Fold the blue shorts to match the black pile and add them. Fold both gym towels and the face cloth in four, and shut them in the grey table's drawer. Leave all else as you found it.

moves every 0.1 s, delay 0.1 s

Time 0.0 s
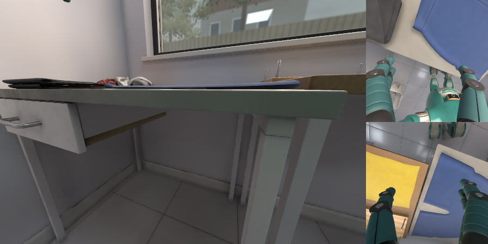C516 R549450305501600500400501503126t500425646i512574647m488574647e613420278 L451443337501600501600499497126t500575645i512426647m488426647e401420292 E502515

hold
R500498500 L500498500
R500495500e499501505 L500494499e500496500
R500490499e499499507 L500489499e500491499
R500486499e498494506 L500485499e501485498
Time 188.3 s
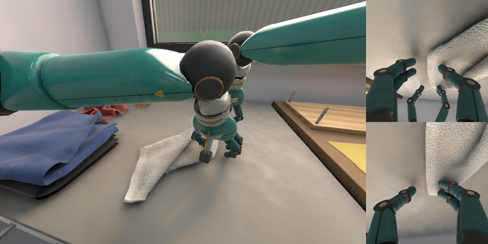C532 R533559340499598519403494524044t500469645i512530647m488530647e571491265 L525559310528589536411510544044t500531646i512470647m488470647e433510288 E514532

R500503500 L501503501
R500503500
R500503501
R500504501
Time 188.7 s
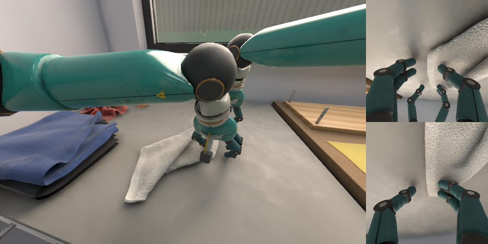C532 R533560340499598519403494524044t500469645i512530647m488530647e571491265 L525560310528589536411510544044t500531645i512470647m488470647e433510288 E514532

R500503501
R501503500 L501503500
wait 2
Rt500501500i500499500m500499500 Li500501500m500501500
R500503501t500505500i500495500m500495500 L500502501t500495500i500505500m500506500
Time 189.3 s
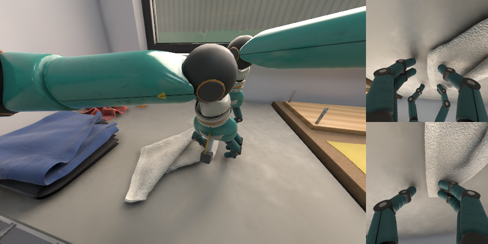C532 R533561341498598519403494524044t500469645i512530647m488530647e570491266 L525560311527589536411509544044t500531645i512470647m488470647e434510288 E514532

R499503501 L499502501
R498503501m500495500 L498502501i500505500m500506500
R498502501t500505500i500495500m500495500 L498502501t500495500i500505500m500506500
R498502500i500495500m500495500 L498502501t500495500i500505500m500506500
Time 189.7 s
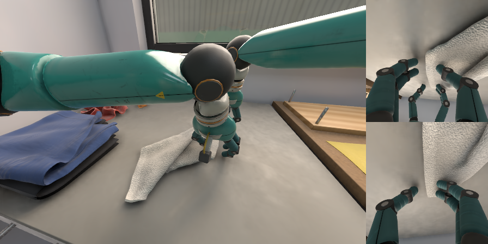C532 R532561341498598519403494524035t500473645i512527646m488525647e570491266 L524560311527589536411509544035t500527645i512475647m488476647e433510288 E514532

R498502500t500504500m500495500 L498502501i500505500m500506500
R498502501t500504500i500496500m500495500 L498502502t500496500i500505500m500506500
R498502501t500504500i500496500m500495500 L497502502t500496500i500505500m500506500
Rt500504500i500496501m500495500 L497502502t500496501i500505500m500506500
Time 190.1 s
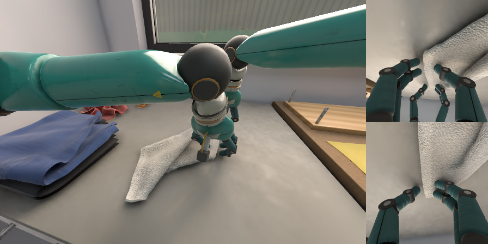C532 R531561341498598519403494524025t500478645i512522646m488519647e569491266 L524560311528589536411510544024t500522645i512479647m488483647e432510288 E514532

R498502501t500504500m500495500 L497502502t500496501i500505500m500506500
Rt500504500i500496501m500495500 L497503502t500496500i500505500m500506500
R498502500t500504500i500496500m500495500 L497503502t500495500i500506500m500506500
R498503501t500504500i500496500m500495500 L497503502t500494500i500506500m500506500
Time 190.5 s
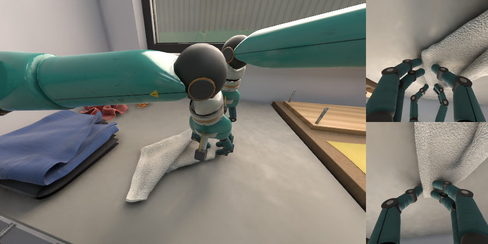C532 R530561341498598519403494524016t500483645i512519646m488514647e568491266 L523560312528589536411510544015t500517646i512482647m488489647e431510288 E514532

R498503501t500504500i500496500m500495500 L497503502m500506500
R498503501t500504500i500496501m500495500 L496504502t500495500i500506500m500506500
Rt500505500m500494500 L496504502t500494499i500507499m500506499
R499503500t500505500i500497501m500494500 Lt500494499m500505499
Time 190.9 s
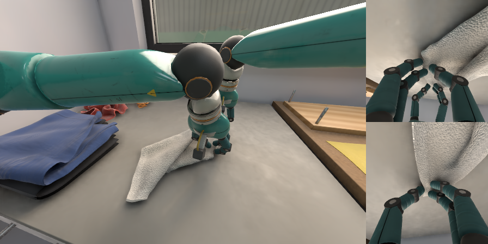C532 R529561342498598519403494524007t500487645i512514646m488508647e566491266 L522560312529589536411511545005t500512646i512484648m488496647e430510288 E514532

R500503500t500505500i500496501m500494500 Lt500494500i500508499
Rt500505500m500494500
Rt500505500i500496501 Lt500495500i500507499
Rt500506500i500501500 Lt500494499i500507499
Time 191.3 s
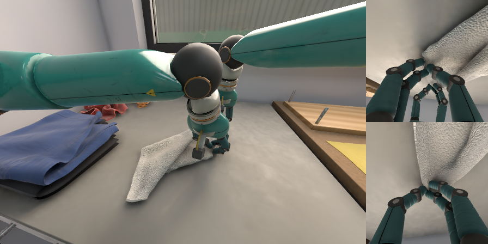C532 R528561342498598519403494524000t500492646i512511647m488503647e566491267 L522560312529589536411511545000t500507646i512487648m488498647e430510288 E514532

Rt500506499m500498499 Lt500494499i500508499
R502503500t500507496i500495498m500494497
Rt500518489i500484494m500484491 L497505501i500508499
Rt500527481i500476489m500476485 Li500508499
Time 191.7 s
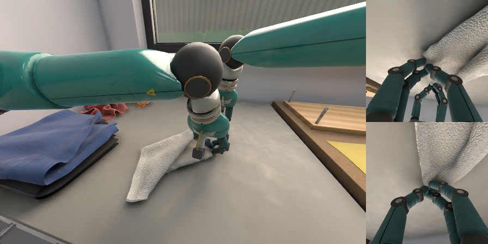C532 R529561342498598519403494524000t500496645i512511646m488501647e566491267 L522559312529589536411511545000t500505647i512489648m488497648e430510288 E514532

Rt500528480i500476488m500475484 Li500509499
Rt500525482 Li500509498
Rt500522484i500484491m500478486 Li500505498
Lt500484492i500514493m500513494
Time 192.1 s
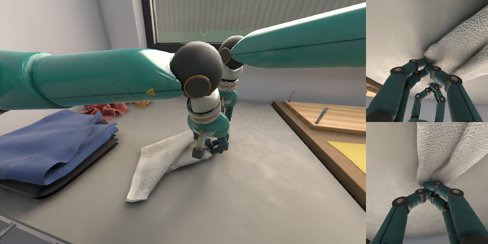C532 R529561342499598519403494524000t500502642i512501643m488496644e566491267 L522559312529589536411511545000t500505647i512491649m488497648e430510289 E514532

Rm500480488 Lt500473483i500523488m500521488
Rt500515489i500490494m500487491 L497505501t500467477i500528484m500527484
R500500501t500492500i500510501m500510500 Lt500471479
R501499500499500500500t500468504i500525504m500532503 L498502500m500524485
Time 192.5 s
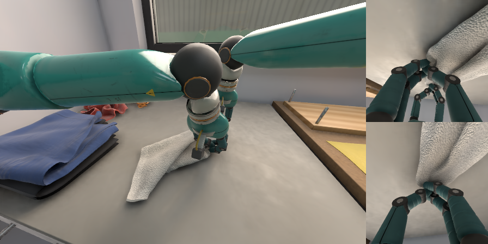C532 R529561342499598519403494524000t500502641i512501643m488496644e566491266 L521560313528589536411510544000t500496643i512499645m488502645e430510288 E514532

R501498500t500461505i500532505m500538503 L499500500500500500500t500478483i500519489m500519488
R501497500499500499500t500458505i500533504 Lt500482485i500515491m500515490
R501497500t500477500i500526500m500521500 L500498500t500487490i500511494m500511494
R501497499499499500500t500492500i500513500 L500498500t500492495i500507497m500507497
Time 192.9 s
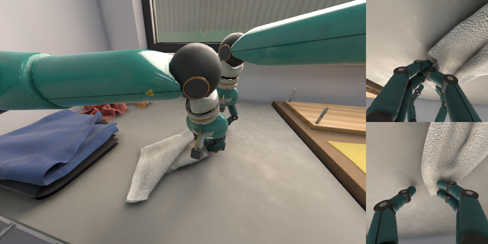C532 R529560342500598517403495524050t500464646i512532647m488531647e566490267 L521560313528589536411510544000t500491640i512503642m488508642e429510288 E514532

R502497499498499500500i500504500 L500498500t500497499i500503499m500503499
R502496500498500500500i500498500 L500498499t500497499
R501496500t500501500m500501500 L500498499i500505498
R501497499499500500500 L500498500m500505497
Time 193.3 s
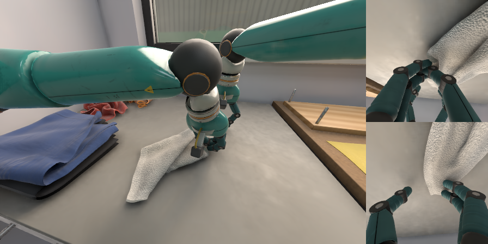C532 R530558341499599515403496524061t500460646i512539647m488537647e565489267 L521558312528589536411510544000t500492641i512502644m488506644e429509288 E514532

R502497499498500500500 L500498500
R502496500 L500498500t500495496i500507496m500507496
R501496500499500500500 L500498500t500492495i500509495m500509495
R501497499499500500500 L500498500t500489492i500512493m500511493
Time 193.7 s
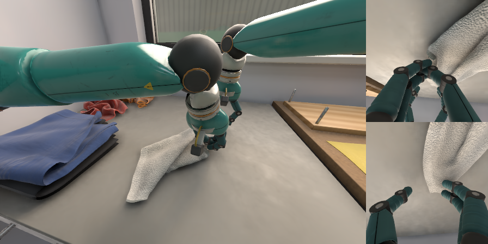C532 R531556341500599514403496524060t500461646i512538646m488538647e565488267 L521557313528589536411510544000t500492640i512502644m488506644e429509289 E514532

R502497499498500500500 L500498500t500487490i500513492m500513491
R502497500 L500498500t500484488i500515491m500515490
R501497500499500500500 Lt500483487i500517490m500517489
R501498499 L500499500t500483487i500517490m500516489
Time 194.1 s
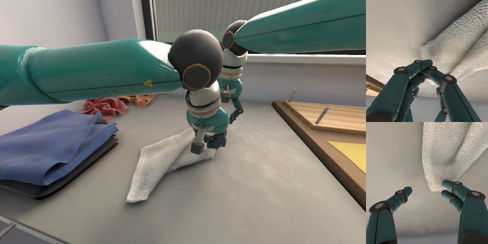C532 R531555341500599512403497524060t500461646i512538646m488538647e565487268 L521556312528589536411510544000t500490640i512503643m488507643e429508289 E514532

R501498500499500500500
Lt500515506i500492504m500488504
L500500500t500515506
Lt500515505
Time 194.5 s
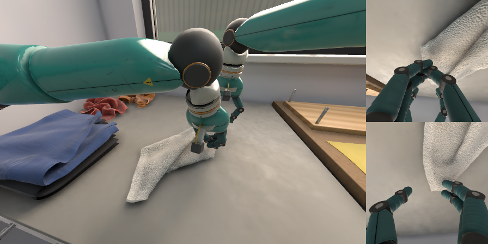C532 R532554341500599511403497524060t500461646i512538646m488538647e564486268 L521556313528589536411510544000t500492641i512502644m488505644e429508289 E514532

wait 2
Lt500513505i500493503
Li500492503m500490504
Lt500513505
Li500491503m500489504
Lt500513505
hold
Lt500514505i500490504m500488505
hold
Li500489504
Lm500487505
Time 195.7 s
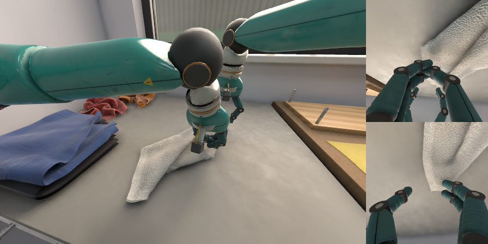C532 R532554341500599511403497524060t500461646i512538646m488538647e564487268 L521556312528589536411510544000t500495639i512503643m488506643e429508289 E514532

Lt500514505i500488505
R501500499t500505500i500495500m500495500 Lt500515505i500487505m500486505
R504497497500501501500 L499497500500500502500t500524507i500478507m500477507
R509494495500503501500t500501500i500499500m500499500 L498494500500501503500t500538507i500470506m500464507
R514490493500505502500t500510498i500493499m500493499 L498491500500502505500t500546506i500457506m500459506
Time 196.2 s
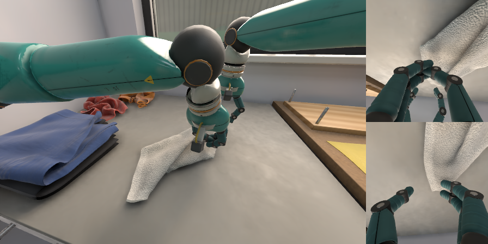C532 R533553340499599511403496525053t500464646i512535646m488534647e566487268 L521555313527590536411509545000t500497638i512504642m488505642e430508289 E514532

R517488490500507504500t500502500i500499500m500499500 L496489500500502506500t500542506i500457507
R521484488500508505500t500509498i500493499m500493499 L495486501501502508500t500527501i500470502m500471501
R524482487500509505500t500497501i500501501m500502501 L494485501501502509500t500509500i500487499m500486499
R525482485500510506500m500502500 L495484501500503509500t500503500i500495499m500493499
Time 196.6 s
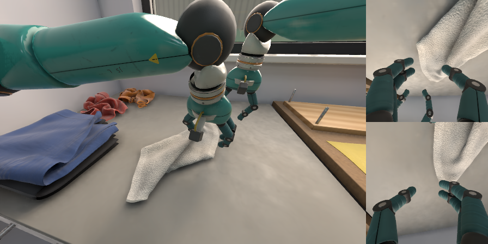C532 R541547336495599512407491535043t500470645i512531646m488530646e578486265 L519550313519591536412500547061t500541644i512463649m488464648e432504292 E514532

R524482484499511506500 L495484501499503509500i500499499m500498499
R524481483499512507500 L495485502499504508500t500498500
R522481483499513508500e532495482 L497486502498505506500i500501499
R521483482498513508500 L498488502497505505500t500498501m500501500
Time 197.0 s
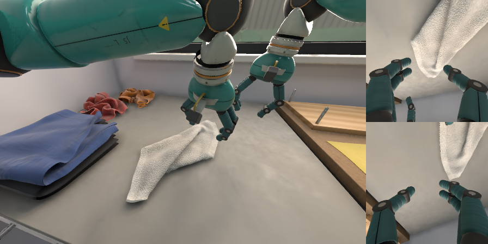C532 R551539329487598513415483550049t500466646i512533647m488533646e593485258 L516544313510593534415490552065t500542644i512460647m488461647e436497294 E514532

R519483482498513509500 L500489502496505504500
R518485482497513509500 L501491503496505503500
R517485483497513509500 L501492505496505503500
R515486484496513510500 L502492506496504502500t500499500
